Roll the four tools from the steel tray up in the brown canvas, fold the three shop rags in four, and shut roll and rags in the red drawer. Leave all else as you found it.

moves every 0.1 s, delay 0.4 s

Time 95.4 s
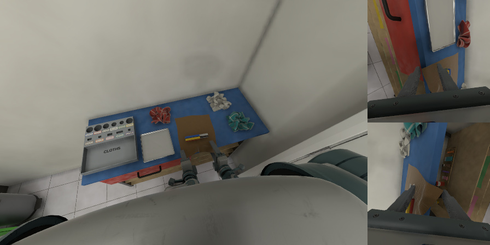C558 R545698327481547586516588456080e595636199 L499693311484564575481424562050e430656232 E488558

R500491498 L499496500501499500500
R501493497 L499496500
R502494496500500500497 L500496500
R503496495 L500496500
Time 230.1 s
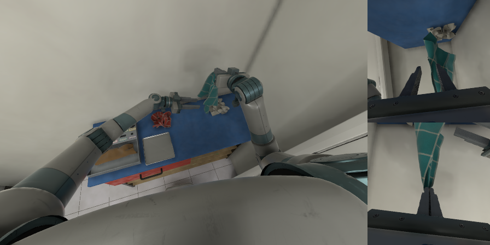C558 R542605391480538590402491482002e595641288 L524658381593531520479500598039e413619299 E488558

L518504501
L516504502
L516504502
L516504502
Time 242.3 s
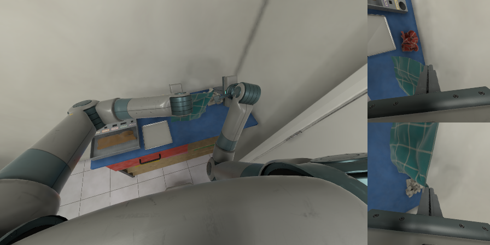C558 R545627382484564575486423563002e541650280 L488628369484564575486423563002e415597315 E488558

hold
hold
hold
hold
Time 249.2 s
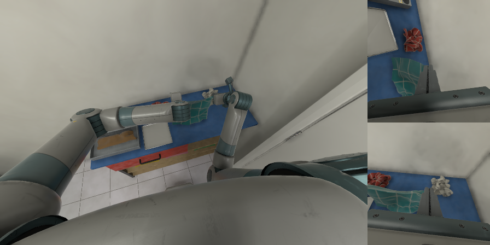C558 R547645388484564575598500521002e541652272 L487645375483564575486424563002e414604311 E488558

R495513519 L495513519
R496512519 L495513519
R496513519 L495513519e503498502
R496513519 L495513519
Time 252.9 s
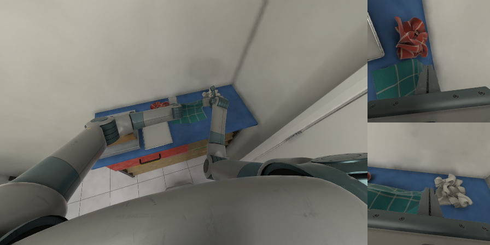C558 R540682414483564575598500522002e537649280 L479682401483564575486423562002e422613307 E488558

R503515477 L503515477503500500500
R503515477 L503515477
R502515478 L502515479502500500500
R502516479501500500500e506505480 L501516481502500501500
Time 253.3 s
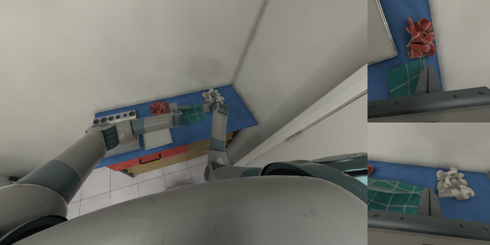C558 R540687407483564575598500522002e538651273 L480687394483562576487422561002e421617303 E488558

R502516480 L501516483502500501500
R502516480502500501500 L501516483502500501500
R502516480 L502516484
R502516480 L502516484502500500500e504508492
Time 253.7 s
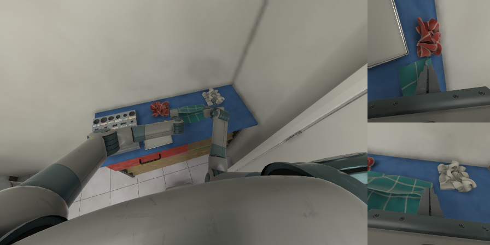C558 R541692401483564575598500522002e538653266 L481692387483560578487420559002e421622299 E488558

R502516480502500500500 L502516484502500500500
R502515481 L501515485
R502511485 L501511489
R501506491
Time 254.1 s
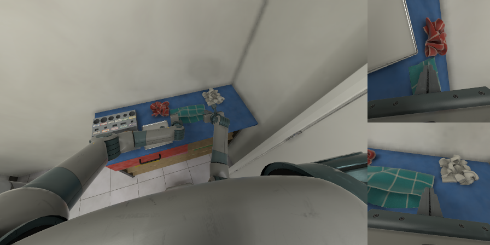C558 R542697395483563576598500522002e540654259 L481697383482559579488419557002e422625296 E488558

hold
hold
hold
hold
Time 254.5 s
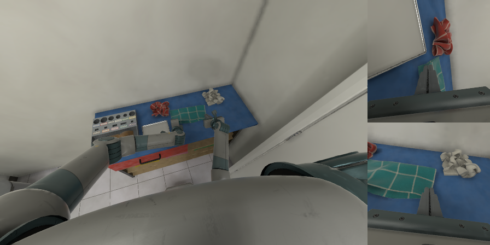C558 R543702389483562577598500522002e541655253 L482702378482557580488418556002e423628294 E488558

hold
R500499496500500501500 L500499496501500500500
R500500494500500501510 L501499494501500500510
R501500494500500501507 L501498494501500500506
R501499496500501500512 L500497496500500500507
R501498498 L500496499
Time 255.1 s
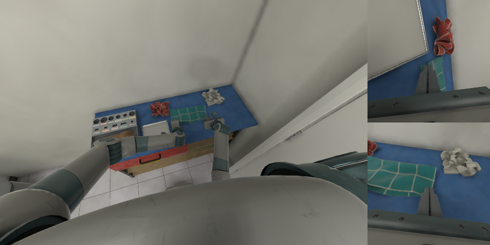C558 R543703389483562577598500522002e541655253 L482703378482557580488418556002e423628293 E488558

R501498499500500500506 L499496501500500500510
R501498500 L499496502
R502498499 L499496500500500500511
R503495495 L500495495
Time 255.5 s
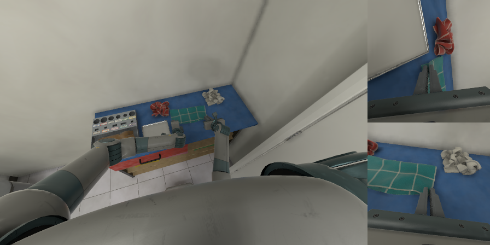C558 R543703387482562577598500522014e541655252 L482703377482557580488418556006e423629293 E488558

R504493491501500500504 L500495490
R504491488 L501494485
R504490486 L501494483501500500503
R504490485 L502494482
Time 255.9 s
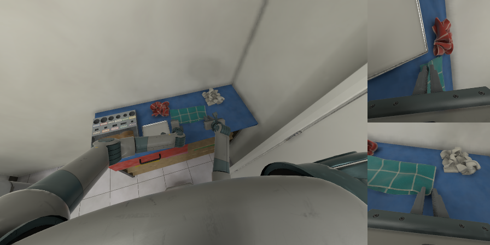C558 R543703387483562577598500522020e541655251 L482702377482557580488418556017e423628293 E488558

R504490486499500500509e503501489 L501493483500500500505
R499487490496500499500e504501497 L496487484497500499500
R493485494492500498506e504501506 L489479485494500499505
R488482497490500498500e503500514 L484473486491500498500
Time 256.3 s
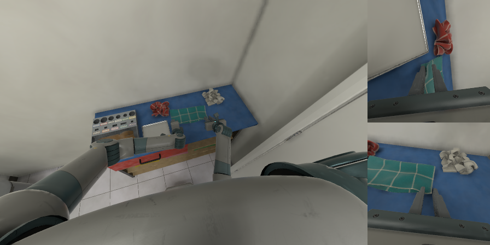C558 R544701384483561577598500522024e542655248 L482701374482557580488418556020e421629292 E488558

R487481498488500497506e498499520 L481470487490500498505
R486480498488500497500e493498524 L480468487490500498500
R486480499487500497503e494498527 L480468487490500498500
R482484501486500497500e492497532 L478470494490500498500
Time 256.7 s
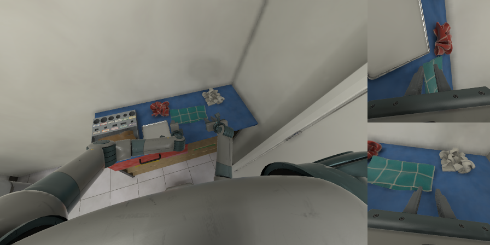C558 R544698381483564575598500522039e542655246 L481697369483559579487419558030e417629291 E488558

R478489505486500497504e494496538 L474474501489500498500
R474493508485500497500e492494541 L472476508489500498500
R472495509485500497503e494493544 L471477511489500498504
R472495510485500497500e492491545 L470477512490500498500
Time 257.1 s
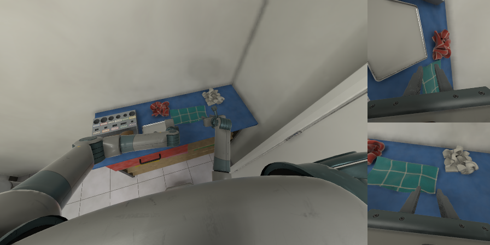C558 R540692381485573566598500522048e542655252 L476688365484567572485426566035e407623293 E488558

R472494509485500497503e494490546 L470477511490500497500
R473494509485500497500e490487547 L470477511489500497500
R474494508486500497503e487486544 L469476512489499497500
R481495506490500498500 L470477512489500498500
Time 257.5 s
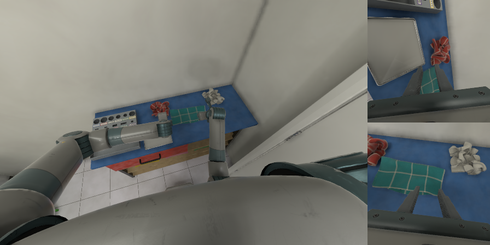C558 R533690383488583554598500522055e540653263 L467681366486576564484435574039e398616295 E488558

R489497503494500498500 L471478511490500498503
L480483507
L489489503496500499500
R500498499
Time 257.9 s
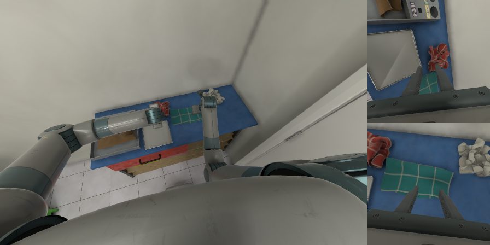C558 R525688386490591540598501522061e537650277 L458674370488583555482444581039e390607297 E488558

hold
hold
hold
L500499499
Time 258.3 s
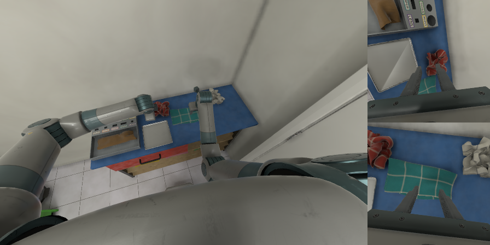C558 R522688387492593536598500521061e535648281 L451668373490587547481451585042e385601298 E488558

hold
hold
hold
hold
R501500499
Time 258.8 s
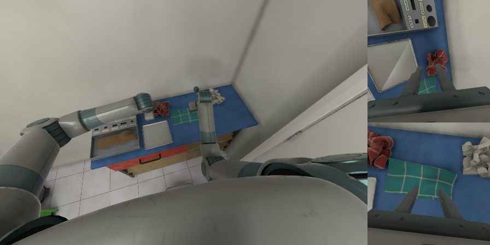C558 R522687387492593536598500521061e535648281 L450668373490588547481452586042e385600298 E488558

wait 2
R500499500500493498503
R498500501499486496500e505498508
R497500502499480494500e502496511
R496501502499477494500
R496500502499477494500
R496500502499476494500
R496500502499476493500
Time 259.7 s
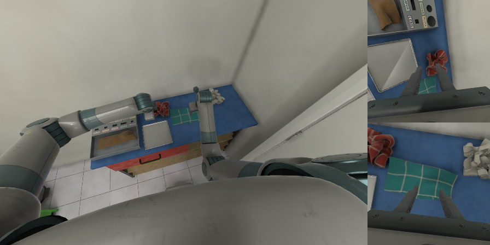C558 R522688387492593535596498527064e536648282 L450668373490588547481452586042e385600298 E488558

R496500501499476493500
R497500501500477493500
R496500501500477494500
R496500501500477494500
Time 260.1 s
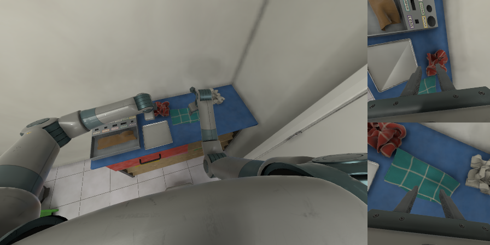C558 R520688388490594532587493549064e538648285 L450668373490588547481452586042e385601298 E488558

R496500502499477494500
R496501501499476493500
R497501501499476493500e518494519
R497500501499476493500e522493520
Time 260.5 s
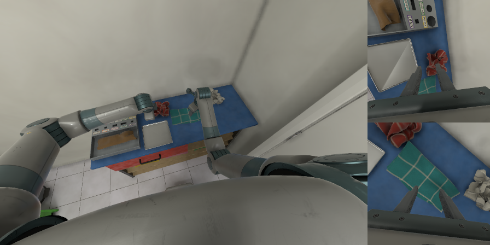C558 R519689388490595528571487569064e542647289 L450668373490588547481452586042e385601298 E488558

R497500502499477493500
R497501501499477493500
R497501501499477494500
R497500501499476494500
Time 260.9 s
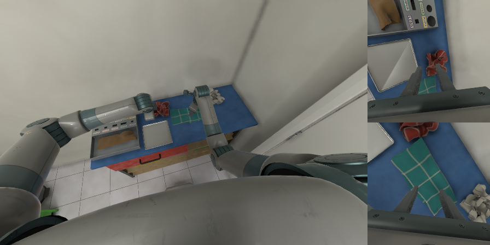C558 R517689389490596525550483585064e547646293 L450668373490588547481452586042e385601298 E488558

R497500502499476494500e512490518
R496500502499476493500
R497500502499477493500
R497500501499477493500
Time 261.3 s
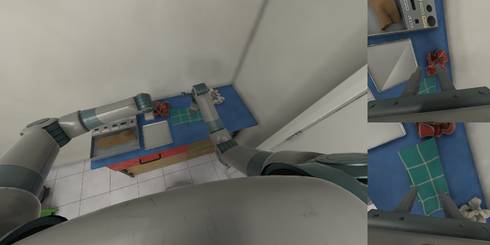C558 R516690390492597522526481595064e552644298 L450668373490588547481452586042e385600298 E488558

R497500501499477494500
R497501501499477495500
R498502501499476496500
R497503501499476497500
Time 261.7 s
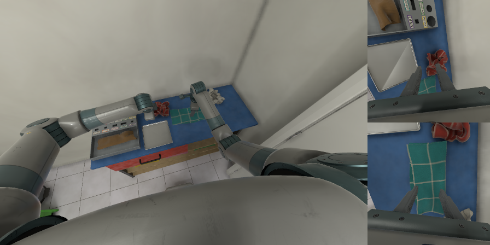C558 R515690391494598519500481598064e556641303 L450668373490588547481452586042e385601298 E488558

R498503501499476498500
R498504500498476498500
R499504500498476498500
R498503501499476498500
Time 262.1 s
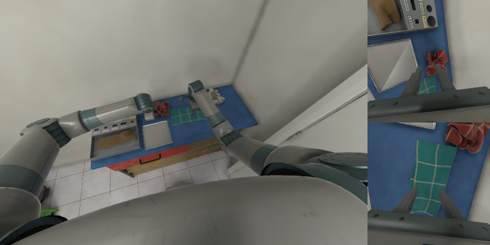C558 R514691391496599516474483595064e558639307 L450668373490588547481452586042e385601298 E488558

R498503501499476498500e507490514
R498504500499476498500
R499504500498476498500
R498504500498476498500
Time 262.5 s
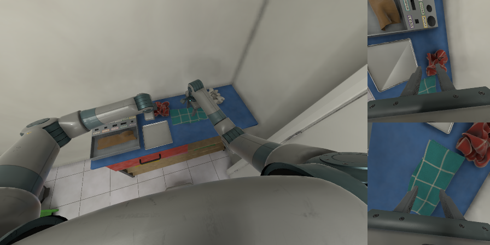C558 R513692392495599513450486585064e560637310 L450668373490588547481452586042e385601298 E488558

R499503500498476497500
R499503500499476497500
R499503501499476498500
R499504500499476498500
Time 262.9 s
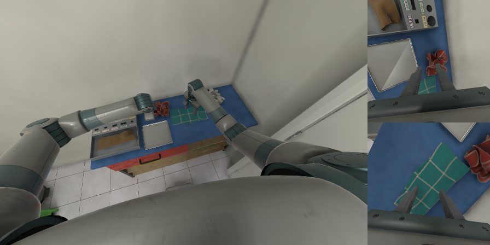C558 R513693392494599510430488570064e562634313 L450668373490588547481452586042e385600298 E488558

R498503500498476498500
R498503500498477498500
R498503501498477497500
R499504501499476497500
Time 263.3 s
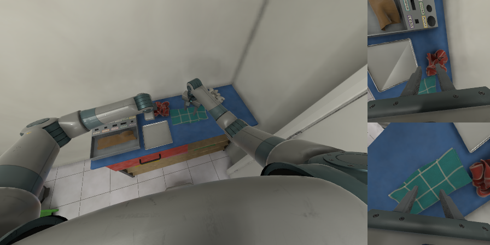C558 R512695393495600507414492550064e563631317 L450668373490588547481452586042e385600298 E488558

R499503501499476498500
R499504500499476498500
R499503500499476498500
R499503501499476498500
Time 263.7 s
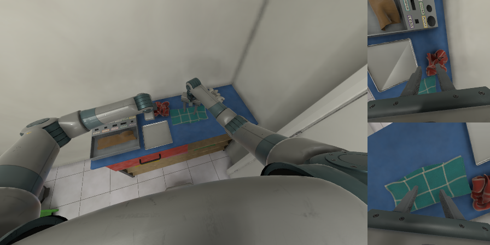C558 R512696393496600504404495527064e563628320 L450668373490588547481452586042e385600298 E488558

R499504500498477498500
R500509500499483498500
R500514500
R500519499
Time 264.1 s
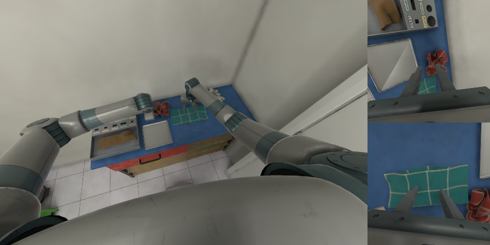C558 R511698393498600502400498501064e562626323 L450668373490588547481452586042e385600298 E488558

R500520499
R500515498
hold
hold
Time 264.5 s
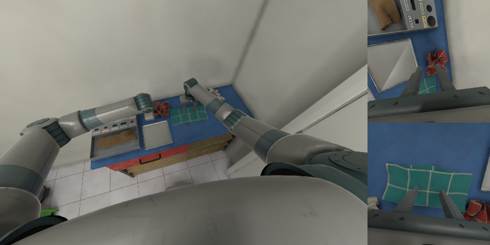C558 R511700394500600500402500481064e561624325 L450668373490588547481452586042e385600298 E488558

hold
hold
hold
hold
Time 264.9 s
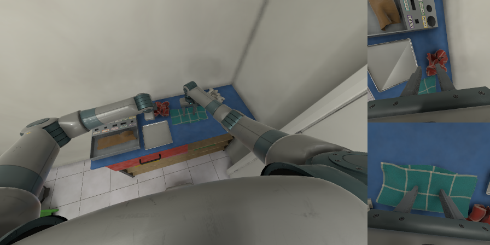C558 R511706394500600500402500480064e559624324 L450668373490588547481452586042e385600298 E488558

R500499499
R500501499
R500502499
R500503499
R500504499
R500504499
R500504499500500500496
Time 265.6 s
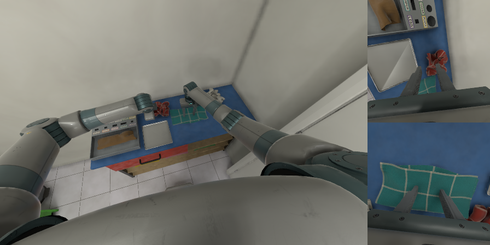C558 R511707394500600500402500480064e559625324 L450668373490588547481452586042e385600298 E488558

R500503499
hold
hold
R501502499500500500496
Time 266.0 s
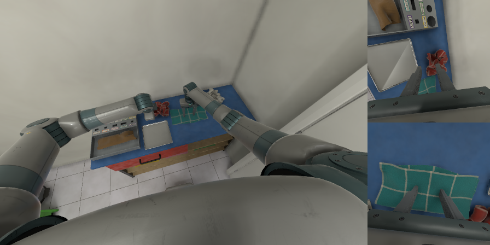C558 R511707394500600500402500480061e558624325 L450668373490588547481452586042e385601298 E488558

hold
R501502498500500500495
hold
R501503498500500501496
hold
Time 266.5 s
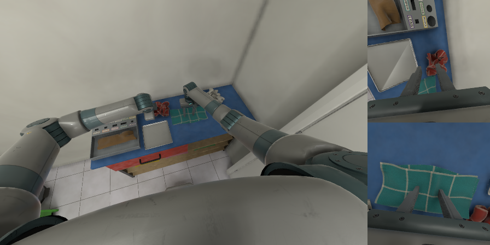C558 R511707394500600500402500480057e558624325 L450668373490588547481452586042e385601298 E488558

R501503498500500500495
hold
R500502498500500500495
hold
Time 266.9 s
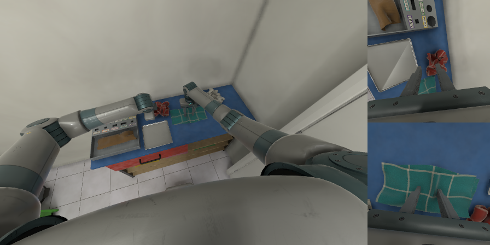C558 R511707394500600500402500480049e558624324 L450668373490588547481452586042e385601298 E488558

R500503498500500500496
hold
R501502498500500500495
hold
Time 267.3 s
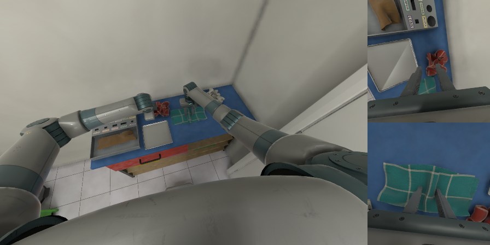C558 R511707394500600500402500480040e558624325 L450668373490588547481452586042e385601298 E488558

R501503498499500500496
hold
R501503498500500500496
hold
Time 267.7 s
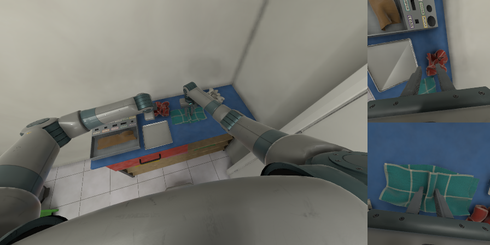C558 R511707394500600500402500480032e558624325 L450668373490588547481452586042e385601298 E488558

R500502497500500500495
hold
R501503497500500500495
hold
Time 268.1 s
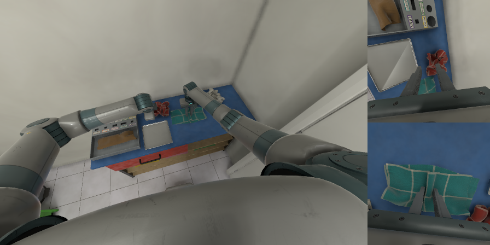C558 R511707395500600500402500480025e558624325 L450668373490588547481452586042e385601298 E488558

R501503497500500500496
hold
R501503498499500500495
hold
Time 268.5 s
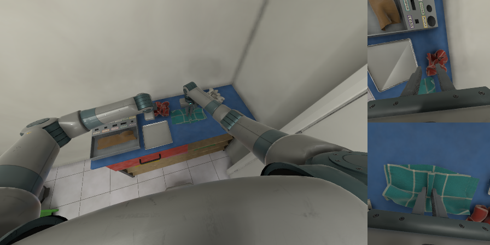C558 R511707394500600500402500480016e558624324 L450668373490588547481452586042e385601298 E488558

R501503498499500500494
hold
R500503497500500500495
R500503497500500500495
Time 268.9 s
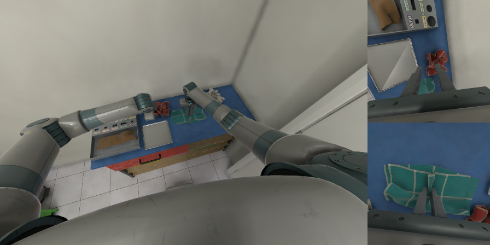C558 R511707394500600500402500480013e558624324 L450668373490588547481452586042e385601298 E488558

R501503497500500500495
hold
hold
hold
